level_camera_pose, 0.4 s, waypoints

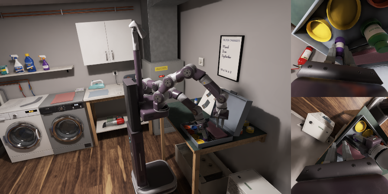R 473 661 1028, 4 100 8, -89 0 45, 20. L 421 817 1137, 30 94 -18, 52 0 86, 24. Base. Camera 1724, -3 37 93, 100 8 0
R618665507504600508411500545020 L605704534530594482552500586024 B500500500

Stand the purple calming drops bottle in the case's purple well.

R618665507504600508411499545020 L605705534530594482552500586047
